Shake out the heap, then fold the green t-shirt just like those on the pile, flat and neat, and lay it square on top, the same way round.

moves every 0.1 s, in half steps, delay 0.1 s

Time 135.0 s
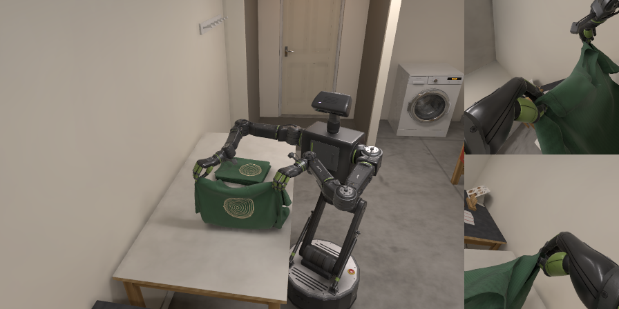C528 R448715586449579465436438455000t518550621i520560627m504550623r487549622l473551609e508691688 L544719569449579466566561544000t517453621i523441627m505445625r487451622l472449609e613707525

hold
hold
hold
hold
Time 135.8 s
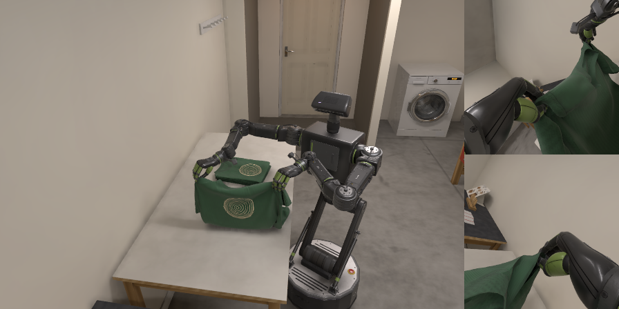C528 R447715587449579465436438455000t518550621i520560627m504550623r487549622l473551609e508691688 L544719569449579466566561544000t517453621i523441627m505445625r487451622l472449609e613707525

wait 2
R504504500e499508498 L503506501e498508501
R504518500e499522498 L503520501e498522501
R503532501e499536498 L504532500e500536500
R503542501e499542498 L504542500e500544500
R503552501e499546498 L504552499e502550499
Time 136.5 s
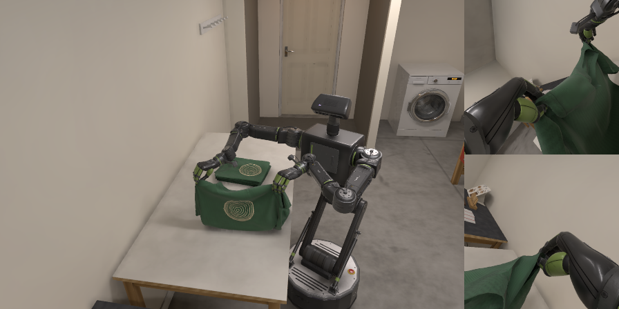C528 R448720587449579465436438455000t518550621i520560627m504550623r487549622l473551609e508695688 L544724569449579466566561544000t517453621i523441627m505445625r487451622l472449609e613711525

R504550499e499548498 L502552499e500550500
R504540499e499546498 L502542499e498544501
R502536499e500544500 L503538501e498544501
R503538501e500544500 L504538500e498544501
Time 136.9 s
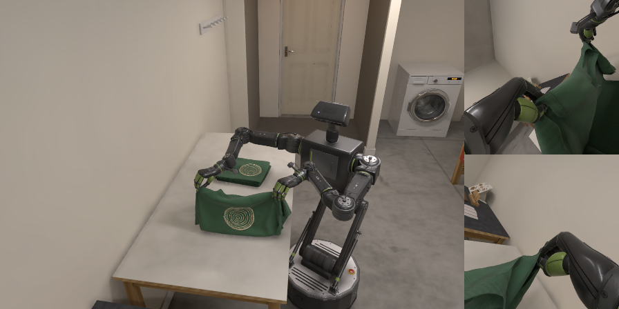C528 R448731586449579465436438455000t518550621i520560627m504550623r487549622l473551609e508706688 L544735569449579466566561544000t517453621i523441627m505445625r487451622l472449609e613722525

R504542500e500546500 L504542500e498544501
R503544501e500546500 L503544501e498546501
R502540499e500544500 L502540499e498544501
R502528499e500542500 L502530499e498538501
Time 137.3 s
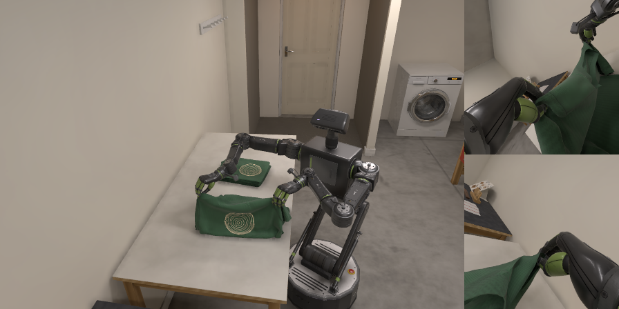C528 R448741587449579465436438455000t518550621i520560627m504550623r487549622l473551609e508715688 L544745569449579466566561544000t517453621i523441627m505445625r487451622l472449609e613732525

R504512500e500526500 L504514499e498522501
L504502500e498506501
hold
L503500501
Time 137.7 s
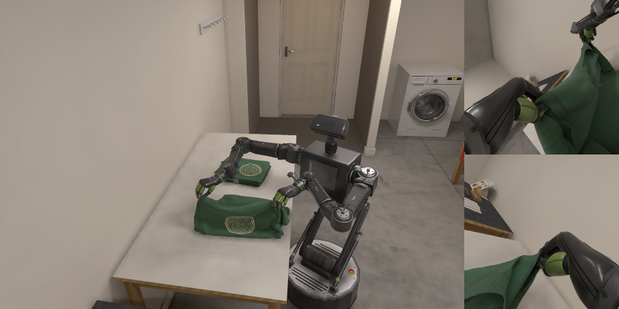C528 R448745587449579465436438455000t518550621i520560627m504550623r487549622l473551609e508721688 L544749569449579466566561544000t517453621i523441627m505445625r487451622l472449609e613737525

R502500499
hold
hold
hold
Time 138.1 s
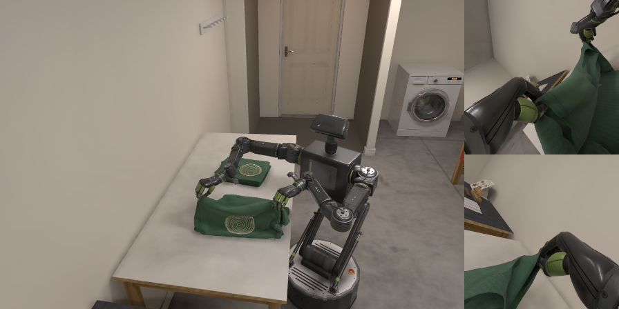C528 R447745587449579465436438455000t518550621i520560627m504550623r487549622l473551609e508721688 L544749569449579466566561544000t517453621i523441627m505445625r487451622l472449609e613737525

B502501500
B511506500
B524514500
B534521500
